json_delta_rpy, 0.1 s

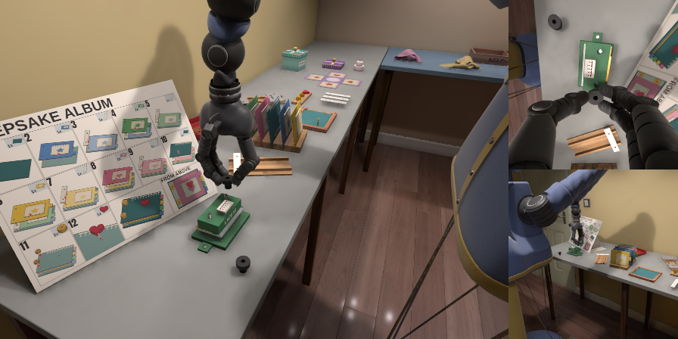R 603 38 117, -1 0 -100, 100 5 -1, 15, tips 0 -18 176, 15 19 177, -15 20 178. Base. Camera 303 552 509, 36 -77 -54, -90 -43 1

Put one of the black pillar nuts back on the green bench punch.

{"arm": {"position": {"x": 0.3, "y": -0.3, "z": -1.0}, "grip": 0.00, "thumb": {"thumb_x": 0.0, "thumb_y": -1.6, "thumb_z": 0.2}, "index": {"index_x": 0.0, "index_y": 1.1, "index_z": 0.1}, "middle": {"middle_x": 0.0, "middle_y": 1.0, "middle_z": 0.0}}}
